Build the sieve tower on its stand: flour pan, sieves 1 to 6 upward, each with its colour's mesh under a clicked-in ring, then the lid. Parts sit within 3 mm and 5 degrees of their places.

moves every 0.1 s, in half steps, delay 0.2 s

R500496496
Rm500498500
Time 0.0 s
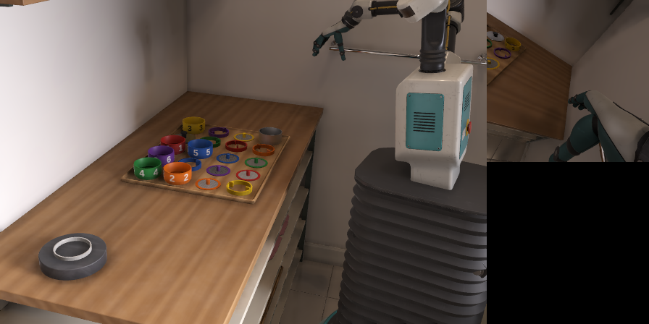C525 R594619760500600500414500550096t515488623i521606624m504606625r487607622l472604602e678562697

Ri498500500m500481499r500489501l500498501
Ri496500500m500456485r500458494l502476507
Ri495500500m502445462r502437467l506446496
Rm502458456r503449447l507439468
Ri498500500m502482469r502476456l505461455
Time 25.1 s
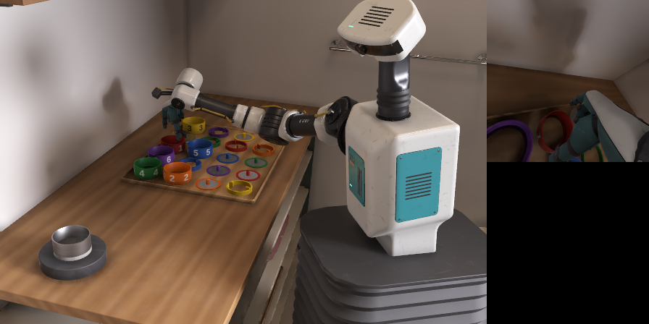C525 R451667667500600500449500586068t515490624i515603624m506543574r490540566l478539560e536638612

R502496498
hold
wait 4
R504496497
hold
hold
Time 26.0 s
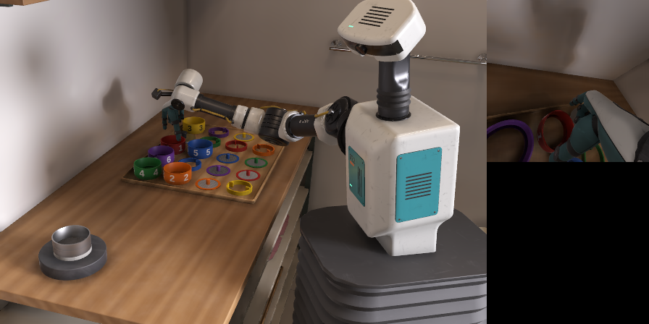C525 R451667667500600500449500586068t515490624i515603624m506543574r490540566l478539560e536638612

hold
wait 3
R509510495
R513526494
R511530495
R506526499t500508501i500492501
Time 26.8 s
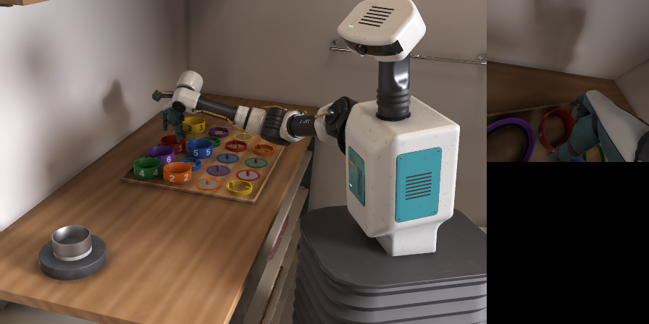C525 R452671666500600500449500586068t515490624i515603624m506543574r490540566l478539560e539639613

R502522496i500491501
R502512496
R504502498t499504500i500495500
R504498498t499499500i500495500
Rt500504501i500494501
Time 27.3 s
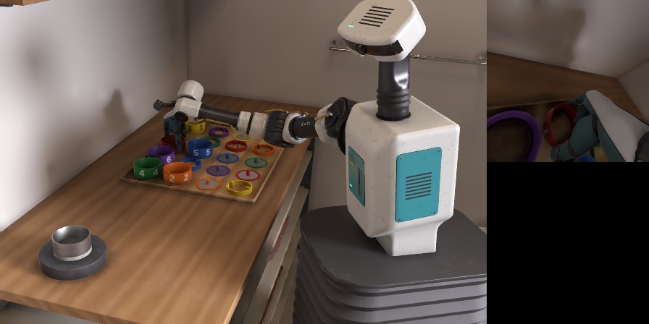C525 R452676666500600500449500586056t515498625i515595625m506543574r490540566l478539560e539641612

Rt501515501i501487501m500500497r500500497l501500498
Rt501526501i501479501
Rt501526500i501477500m500500497r500500497l501501497
Ri502475500m500500497r500500497
R504494498i502475499m500500497r500500497l501500498
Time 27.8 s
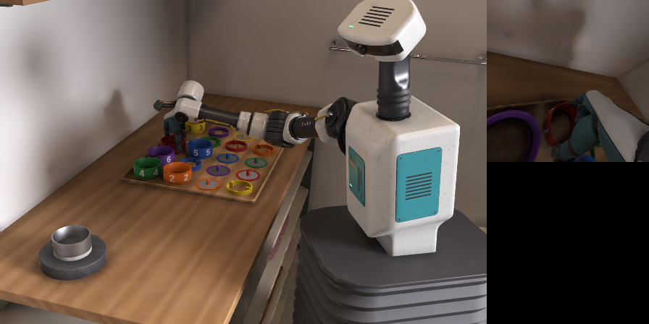C525 R452676666500600500449500586053t515500625i515593626m506543571r490540563l479540557e539641612

R504486498m500500497r500500497l500500498
R504474498m500500497r500500497l500500498
R502456498
R504442498m500500497r500501497l500501498
R504438497
R504446497
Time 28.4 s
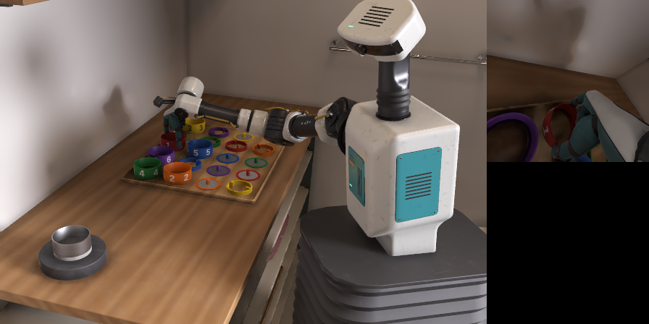C525 R452670666500600500449500586053t516500625i516592626m506544566r490540559l479540554e539638614

R504466498m500501498r499501499l500501498
R504486498
hold
Rm500501499r500502499
R503494494
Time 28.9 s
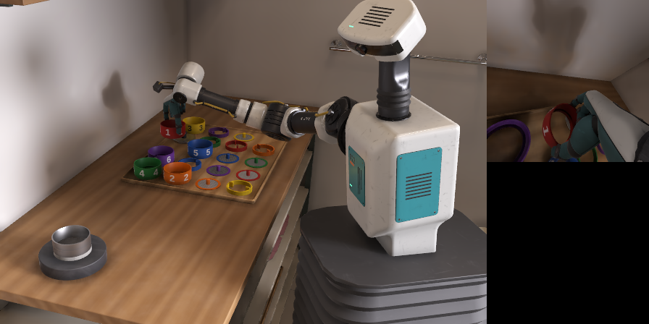C525 R452662666500600500449500586054t516500625i516592626m506544563r490542557l478542551e537635614

R499486478500494500500
R493480455500488500500
R487482426502480500500
R482488403500476500500
R479490395500474500500
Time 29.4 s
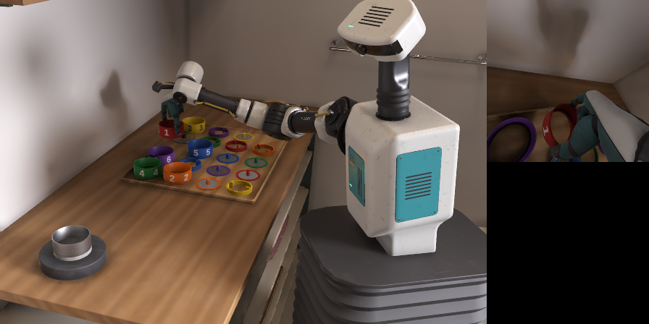C525 R450659660500600500444500583054t516500625i516592626m506545563r490543556l478542551e540635615

R479490393500474500500
R477490392500474500500
R477490392500474500500
R477490392500474500500
R477490394500474500500
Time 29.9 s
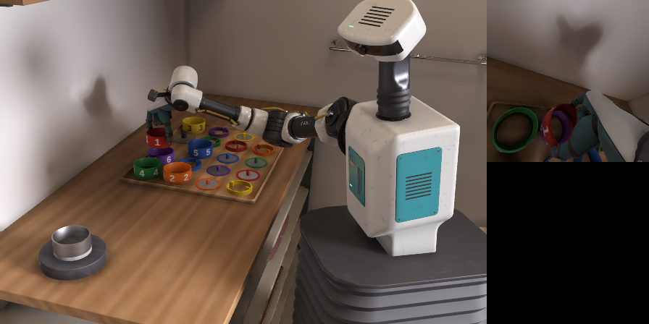C525 R444658634500600501427499568054t516500625i516592626m506545563r490543556l478542551e537641611

R477490394500472500500
R477492394500474500500
R477492394500474500500
R477492392500474500500t502525500i501476499
R477492392500474500500
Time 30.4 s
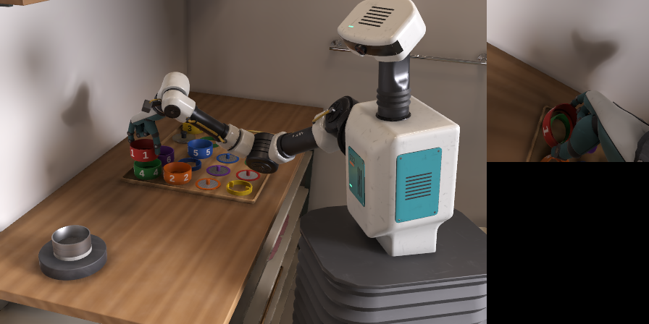C525 R436656603500600502411499546054t516500625i516592626m506545563r490543556l478542551e522656589

R479492395500474500500
R477492394500474500500
R477492394500474500500
R477492392500474502500
R477492392500474502500
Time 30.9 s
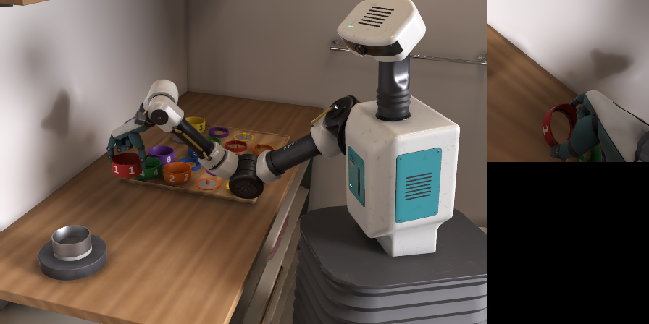C525 R429655574500600502403499523054t517500625i515592625m506545563r490543556l478542551e511660564

R479492395500474500500
R478492397500474500500
R476492396500474502500
R477490392500474502500t500524500
R479492393500474502500
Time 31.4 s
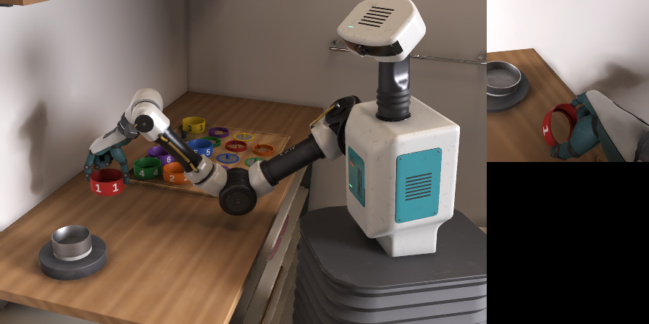C525 R422654546499600502400499498054t517500625i515592625m506545563r490543556l478542551e506657541

R479492395500474502500
R477494392500474500500
R478494397500474500500
R484496417500480502500
R489500442500486502500
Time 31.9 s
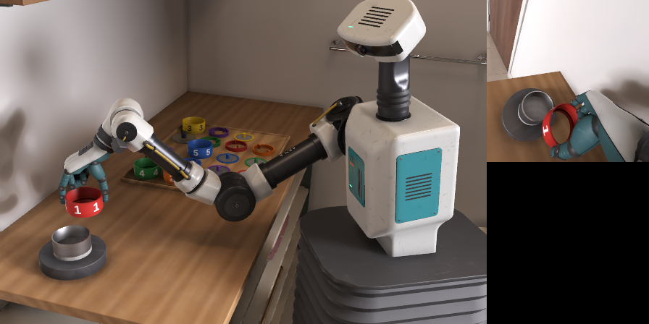C525 R414653517498600502404499474054t517499625i515592625m506545563r490543556l478542551e503648523

R494504467
R498506482
R501504492500500502500
R502502496t499525500
R502500498
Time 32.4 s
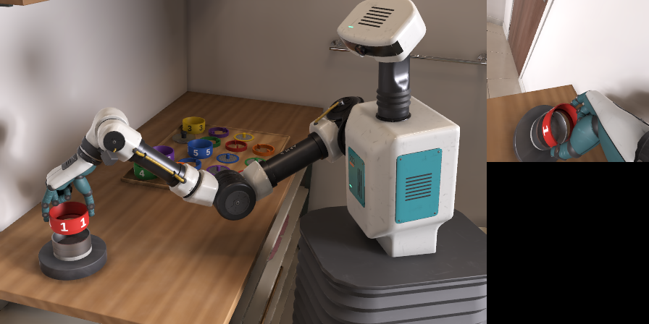C525 R411655505497600501406498465054t517499625i515592625m506545563r490543556l478542551e503646519

hold
hold
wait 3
R502498500
hold
hold
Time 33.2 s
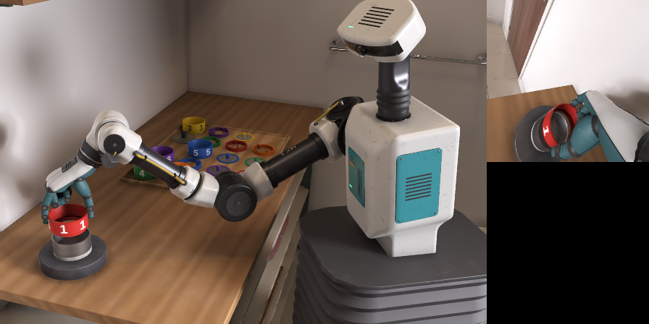C525 R411655505497600501406497465054t515500625i515592625m506545563r490543556l478542551e503646519

hold
R506506499500500498500
R508518499498500498500
R506518499
R504512498
R502506498
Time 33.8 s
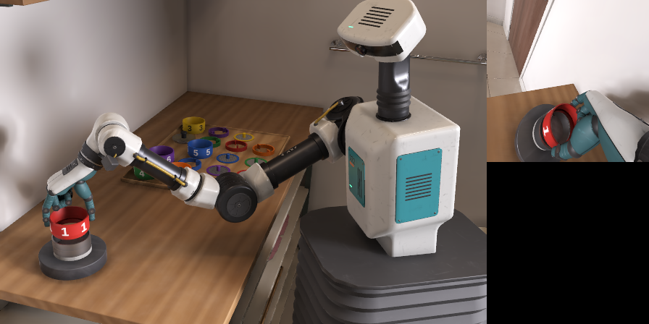C525 R412659505498600501406498465054t515500625i515592625m506545563r490543556l478542551e504648519

R502506498
R502504498
R502502498
hold
hold
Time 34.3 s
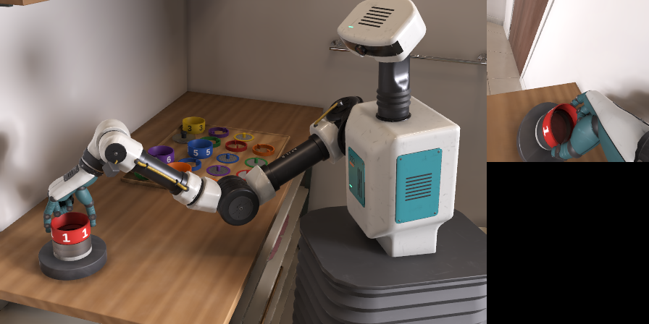C525 R412661505498600501406498465054t515500625i515592625m506545563r490543556l478542551e505650519

Rt501518501i501482501
R504494498t500506501i500494501
Rt500499500i500501500
R502490498t500497500i500503500
R502482500t500495500i500504500
R502472500t500490498i500513498m500499505r500498503l500498504
R502462498i500510498m500498507r500497504l500499503
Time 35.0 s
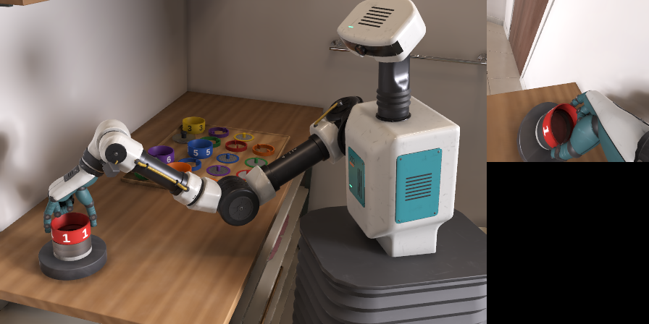C525 R412660505498600501406498465058t515497625i515595625m506545563r490543556l478542551e505649519

R504452502t500499500i500503500m500498507r500498507l501498506
R515438522t500502501i500497501m500500506r500500504l500500503
R529432546m500500505r500500503l500500503
R534444569r500500502l500500502
R536462587t500506500i500493500m500500502r500499503l501499503
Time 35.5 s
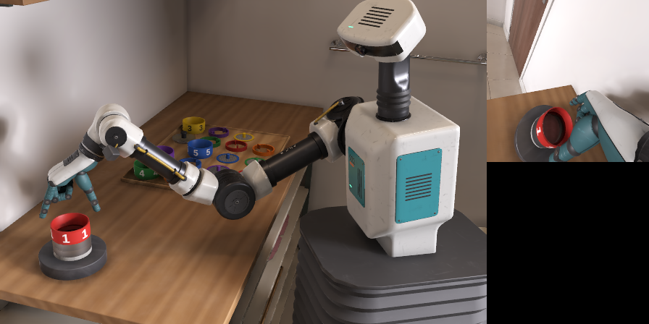C525 R414648509498600501406498465067t515491624i515603625m506543571r490541562l478540557e502645521

R531478594t500512500i500486500
R526486598500502500500t500511500i500487500r500500502
R529494596500508498500t500511500i500487500
R535496593500514498500t500512500i500486500
R545496590500518498500t500513500i500487500
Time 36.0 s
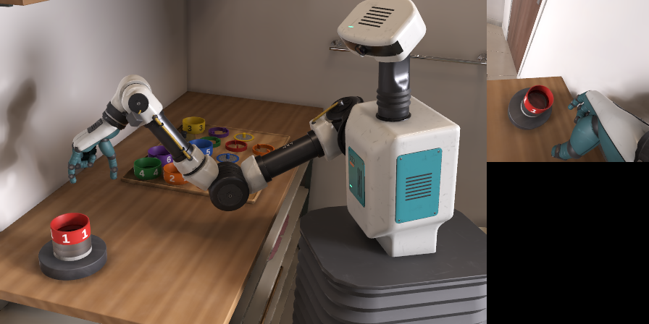C525 R422641533497600501406498467048t515503624i515588625m506543574r490540566l479539560e501650540

R554496583500518498500t500511500i500488500
R563496580500518498500t500509500i500489500
R569498577500518498500t500509500i500496500
R570508573498518500500t500510500i500496500
R568520571498518500500t500502499i500496499
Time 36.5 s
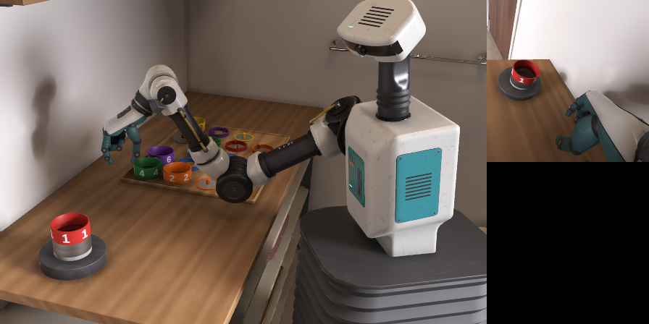C525 R436641557499600501402499482022t515519625i515569625m506543574r490540566l479539560e509657565

R558538566500516498500t500508498i501487498m500500498r500500498l500500498
R550554556500516498500t500503499i500498499m499500500r500500499l500500499
R539570547498516498500t501511498i501493498m500500498r500500498l500500498
R529580540498516500500t500498501i500503501m500500501r500500501l500500501
R520570531500514500500t501505499i501494499m500500499r500500499l501500500
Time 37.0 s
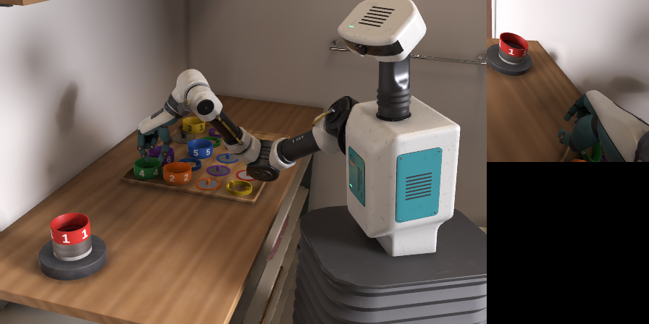C525 R452652575500600501400500498008t515529623i516561624m506543573r490540565l478539559e536654603

R514550520500510500500t499496502i499506502m500500501r500500502l500500501
R507530511m500500501r500500501
R503516504t499496501l500500501
R502506500
hold
